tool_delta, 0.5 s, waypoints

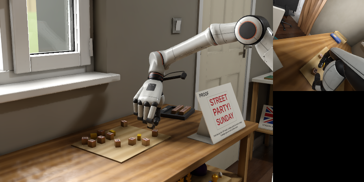R 74 428 1259, 0 100 1, -35 1 -94, 12, tips 24 43 154, 25 90 157, 9 62 105, -14 57 94, -30 56 85. Base. Camera 1218, 0 21 98, 100 -1 0

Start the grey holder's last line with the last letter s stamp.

R505503517500502500499t500500500i500500500m500500499r500500500l500500500 B500500500
